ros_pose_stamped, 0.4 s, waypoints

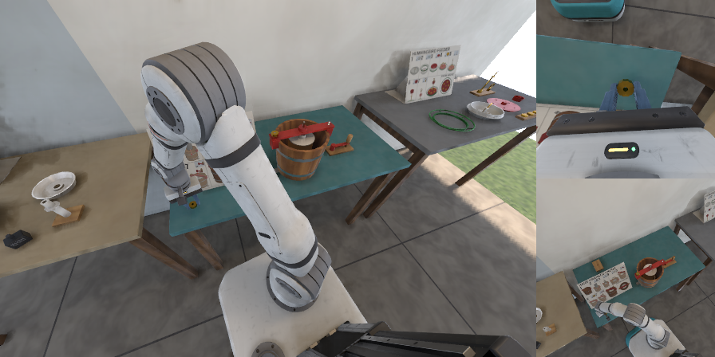R 454 226 807, 0 0 -100, -7 100 0, 28. Base. Camera -7 117 1413, 57 -27 -77, -43 -90 0
pose: {position: {x: 0.4542, y: 0.2258, z: 0.8074}, orientation: {x: 0.036, y: -0.999, z: -0.002, w: 0.000}}
gripper: {position: 0.0284}
base: {forward: 0.0000, left: 0.0000, turn_left: 0.000}

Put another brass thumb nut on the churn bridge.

pose: {position: {x: 0.4607, y: 0.1067, z: 0.8965}, orientation: {x: 0.207, y: -0.978, z: -0.004, w: 0.003}}
gripper: {position: 0.0001}
base: {forward: -0.0001, left: 0.0000, turn_left: 0.000}
